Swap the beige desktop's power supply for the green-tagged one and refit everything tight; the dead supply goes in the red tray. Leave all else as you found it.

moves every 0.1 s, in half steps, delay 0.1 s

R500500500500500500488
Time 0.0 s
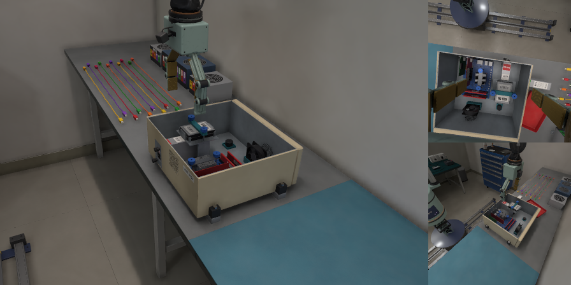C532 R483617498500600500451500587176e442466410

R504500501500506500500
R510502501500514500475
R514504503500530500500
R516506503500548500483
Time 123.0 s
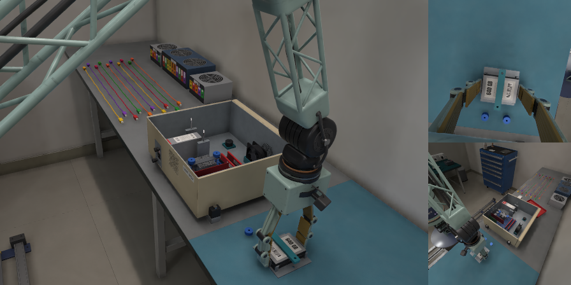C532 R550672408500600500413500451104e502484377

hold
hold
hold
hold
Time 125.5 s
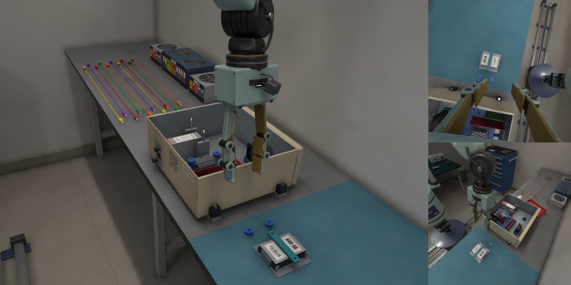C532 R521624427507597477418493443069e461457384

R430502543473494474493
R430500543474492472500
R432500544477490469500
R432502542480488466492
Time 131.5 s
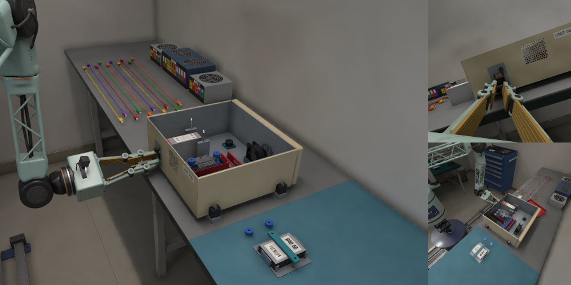C532 R456667492587501550542551425019e381550467

R502502501511502506500
R499496504457500476500
R496496505434500464500
R496498505429500460500
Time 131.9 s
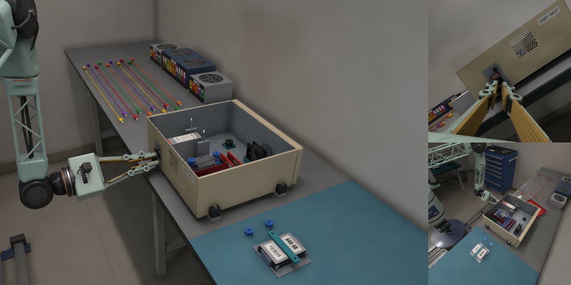C532 R456667492587501549539561431013e381550467

R496498505430498458500
R496500505429498460494
R496500505431498461500
R496502505431498461500
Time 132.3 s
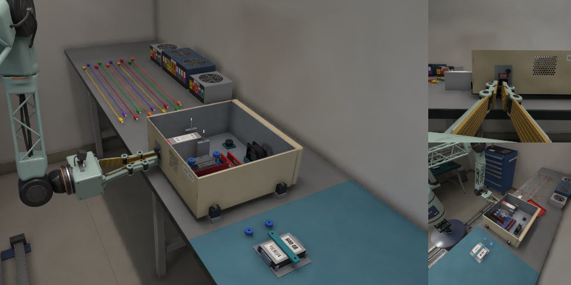C532 R455667493587501549549505413013e380549466

R496502505431498461500
R496504505431500461500
R496504505431498461500
R497504503442498467510
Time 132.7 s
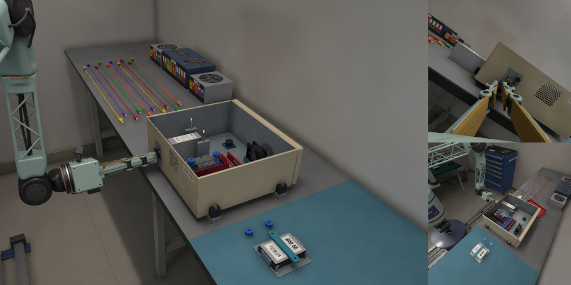C532 R454667494588500548541448425013e379550466

R500502500489498496506
R501498496540500525500
R504494495565500538500
R504496495571500540500
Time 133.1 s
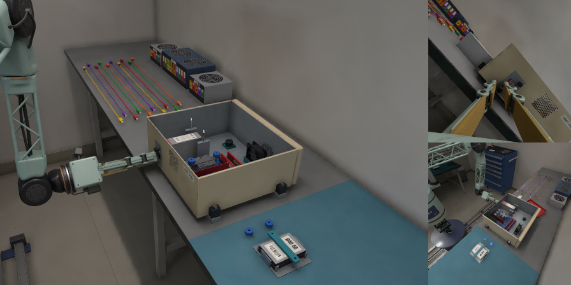C532 R454668494587501549539439431019e379550466

R504498495571500540500
R502500494569500539500
R503500492569500539500
R505500493569502539500
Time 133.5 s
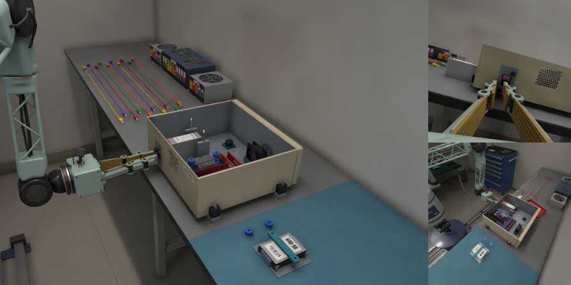C532 R455667493587500550550494413019e380550466

R504502495568502541500
R504504495569500539500
R504504495569500539500
R503504497558500533490
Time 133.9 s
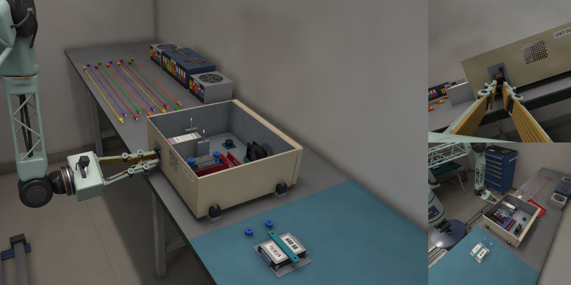C532 R455667492587501549542552426019e381550467

R501500498511500506500
R497498501459500477500
R496496505435500462500
R496498505429500460500
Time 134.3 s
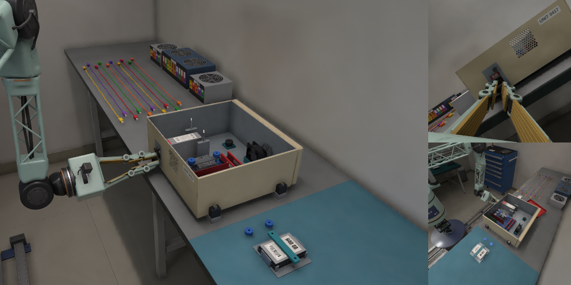C532 R456667492587500550539562432013e381550467

R496498505429500460500
R496500505429500460494
R496500505430498458500
R496502505429498460500
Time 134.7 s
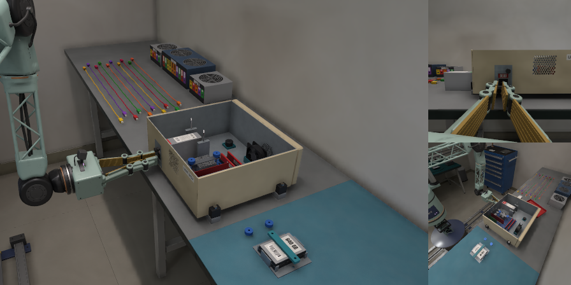C532 R455667493587501549549506413013e380549466

R496502505431498461500
R496504505431500461500
R496504505431498461500
R497504503440498466510
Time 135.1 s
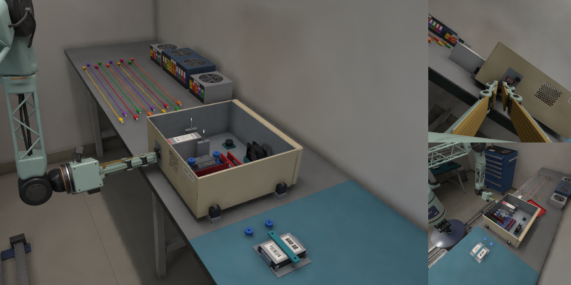C532 R454667494587500549542448425013e379550466

R498502499489498494506
R501498496540500525500
R502496494565500538500
R504496495571500540500
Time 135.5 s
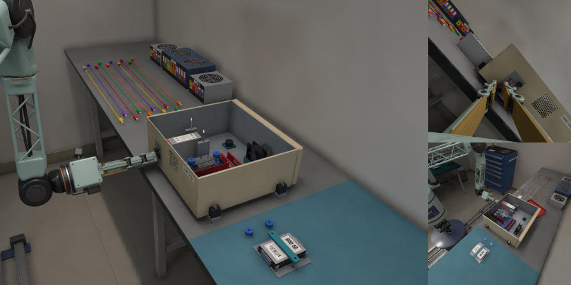C532 R454668494587501549539438432019e379550466

R504498495571500540500
R505498493570502542500
R502500494568502541500
R504500495569500539500
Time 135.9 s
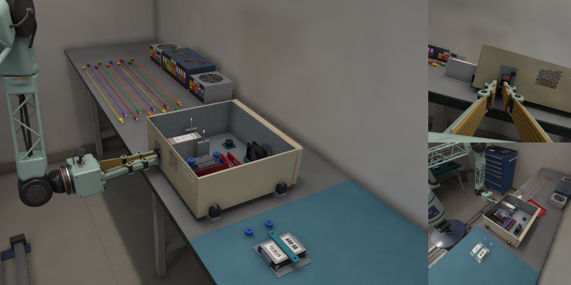C532 R455667493587501549549495413019e380549466

R505502493569500539500
R505504493569502539500
R502504494567502538500
R501504496564500535500
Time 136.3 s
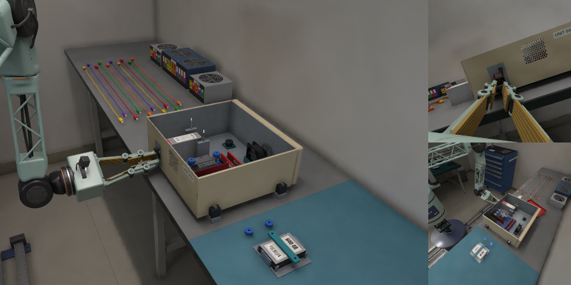C532 R456667492587501549542552426019e381550467

R501502496541500523500
hold
hold
hold
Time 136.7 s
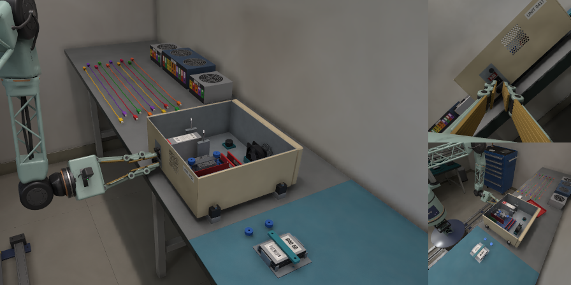C532 R456668491587501550530578446019e381551467

R499498504470500483490
R498496506442500467500
R498496506431500461500
R496496505431500461500
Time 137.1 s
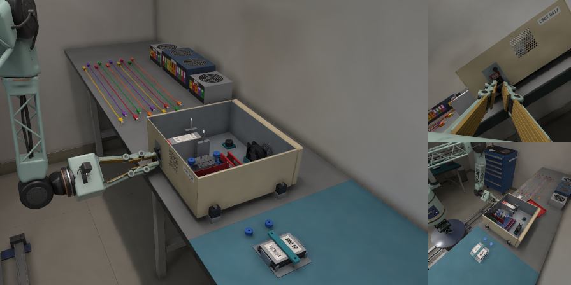C532 R456668492587501549539561431014e381550467

R496498505431498461500
R496498505431498461494
R496500505431498461500
R496502505432498459500
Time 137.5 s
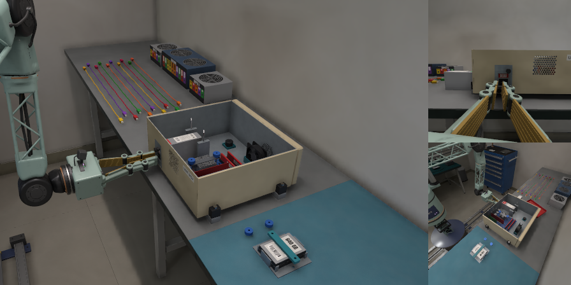C532 R455667493587501549549506413013e380549466

R496502505431498461500
R496504505431498461500
R496504505431498461500
R496504505440498466510
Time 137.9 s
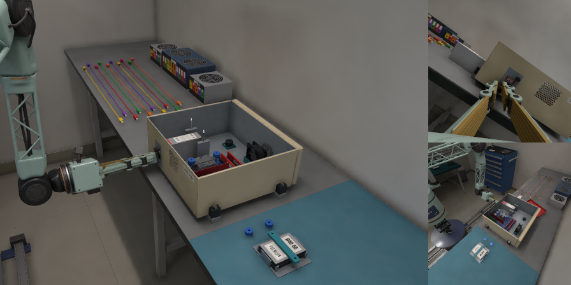C532 R454667494587501549542448425013e379550466

R499502502489500494506
R501498496540500525500
R502496494564498540500
R503494492570500542500
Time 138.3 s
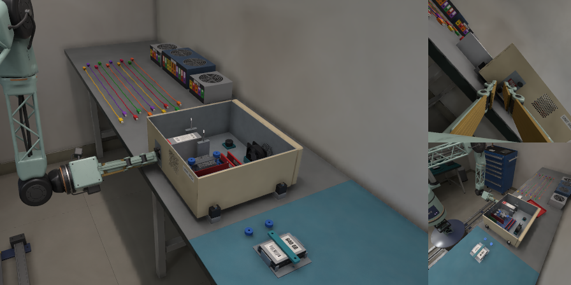C532 R454668495587500549539438431019e379550466

R504498495571500540500
R504498495569500539500
R505500493569502539500
R505500493569502539500
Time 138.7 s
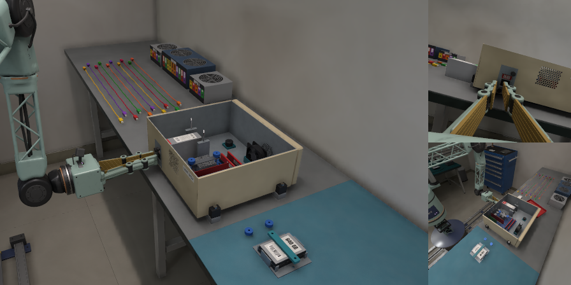C532 R455667493587501550550494413019e380549466

R504502495569500539500
R504502495569500539500
R502504494569502539500
R502506494558502533490
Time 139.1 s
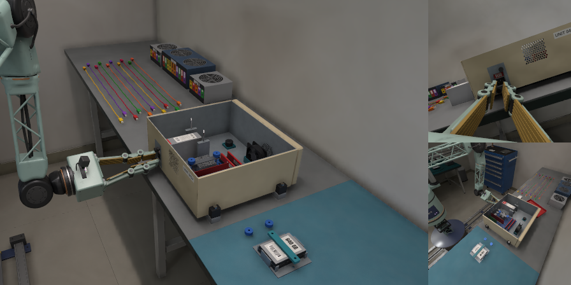C532 R455667492587501550542552426019e381550467

R501502498511500506500
R499498504459500477500
R498496506435500462500
R496498505429500460500
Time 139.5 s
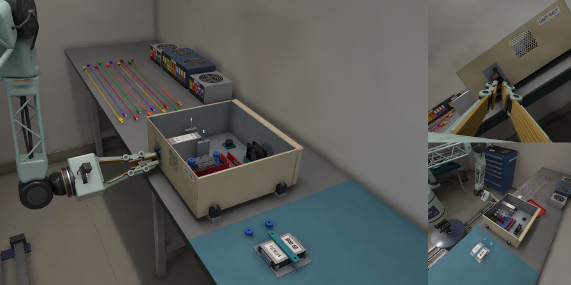C532 R455667492587500549539562431013e381550467

R496498505429500460500
R496500505429498460494
R496502505429498460500
R496502505429498460500
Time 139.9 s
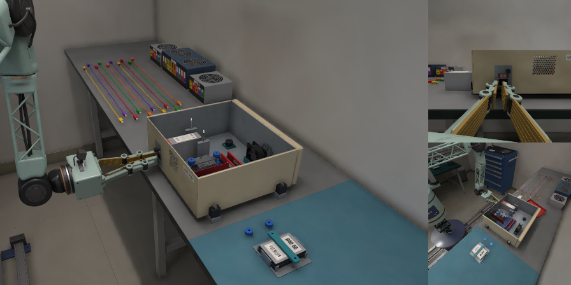C532 R455667493587501549549506413013e380549466

R496504505429500460500
R496504505431498461500
R496506505431498461500
R499506504440498466510
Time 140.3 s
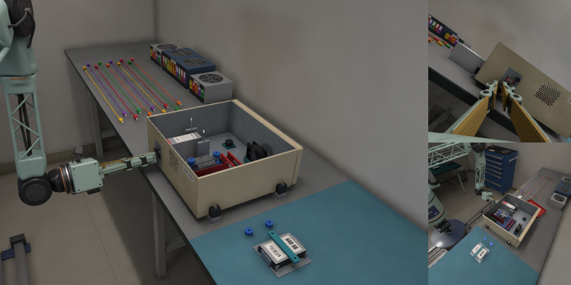C532 R454667494587500549542449425013e379550466

R500502500487500493506
R501498496540500525500
R502496494564500540500
R504496495568500541500
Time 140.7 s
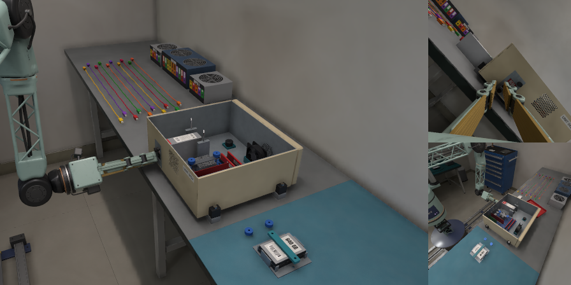C532 R454668494587500549539439431021e379550466

R504498495569500539500
R504498495569500539500
R505500493569500539500
R505500493569502539500
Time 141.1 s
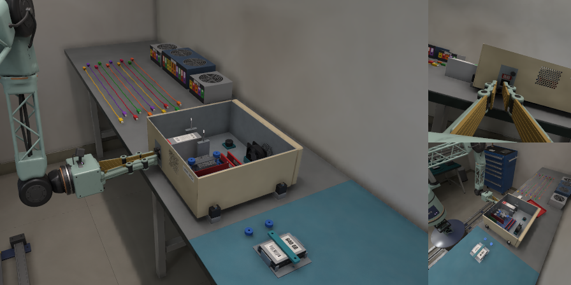C532 R455667493587501550550494413019e380549466

R504502495569502539500
R502502494569502539500
R502504494569500539500
R502504494560500534490
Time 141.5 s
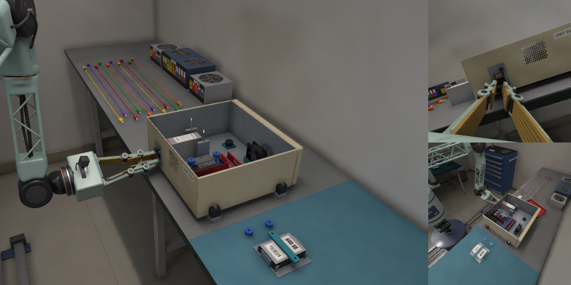C532 R455667492587501549542551425019e380550467

R503502499511500506500
R499498504459500477500
R496496505434500464500
R496498505429500460500
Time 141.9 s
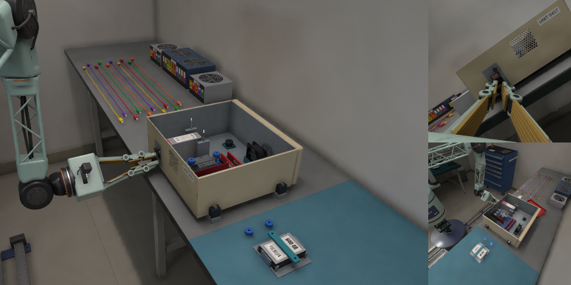C532 R456667492587500549539562432013e381550467

R496500505428500458500
R495500507428498458494
R496502505429498460500
R496502505431498461500
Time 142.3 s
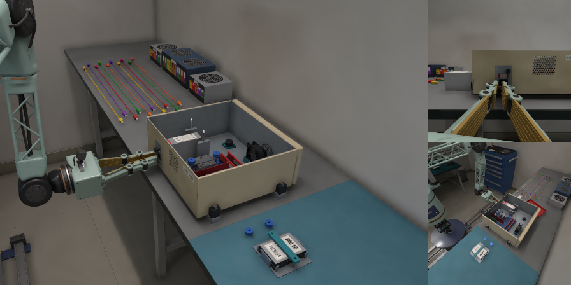C532 R455667493587500549549506413013e380550466

R496504505429500460500
R496504505429498460500
R496506505429498462500
R497506503440498466510
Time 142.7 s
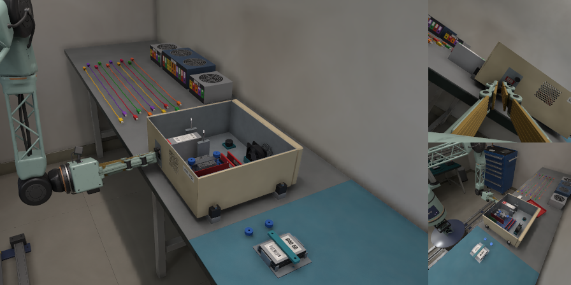C532 R454667494587500549542449425013e379550466

R500502500487500493506
R501498496538500524500
R502496494563500539500
R504498495568500541500
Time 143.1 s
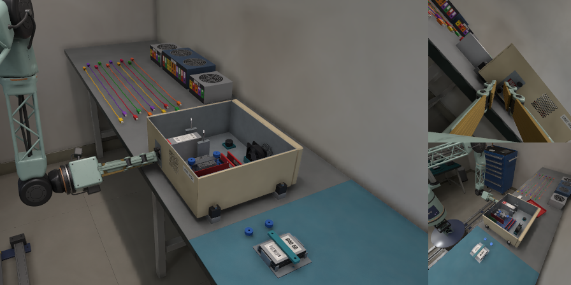C532 R454668494587500549539439431019e379550466

R504498495571500540500
R505498493571500540500
R505500493569502539500
R505500493569502539500
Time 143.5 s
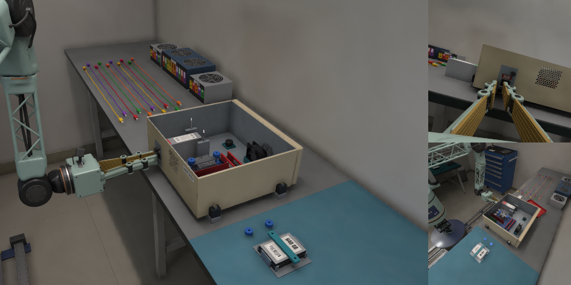C532 R454667493587501550550495413019e380549466

R502502494569500539500
R504502495569500539500
R504504495569502539500
R502504494558502533490
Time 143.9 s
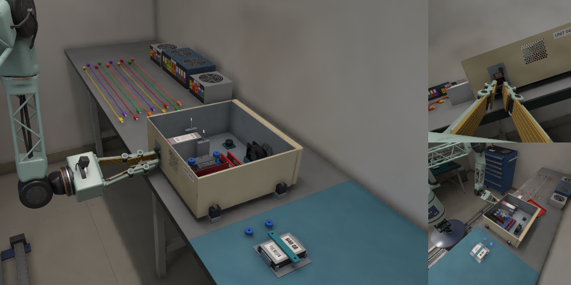C532 R456667492587500550540558429019e381550467

R498502499511500506500
R499498504459500477500
R498498506434500464500
R498498506429500460500
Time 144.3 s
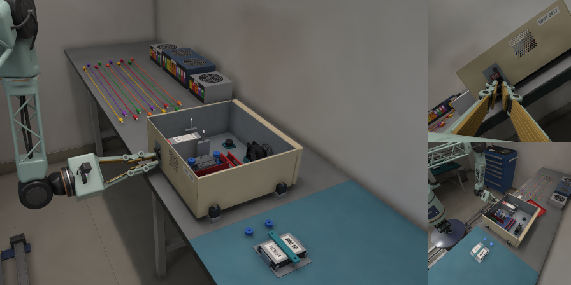C532 R455667492587500549538562432013e380550467

R498500506428498458494
R497500508428498458500
R497502508429498460500
R497502508429500460500
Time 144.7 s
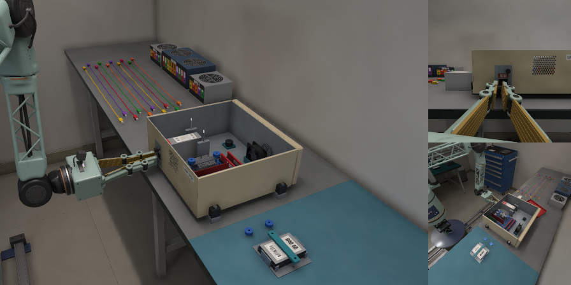C532 R455667493587500549549506413013e380550466

R498504506429498460500
R498504506429498460500
R498506506429498460500
R498506506434500464500
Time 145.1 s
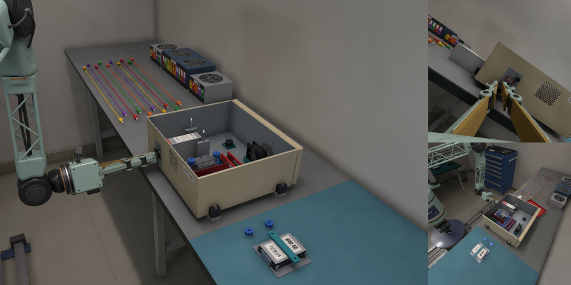C532 R454667494587500549542449425013e379550466

R499504502459498477500
R500502500484498492500
hold
hold
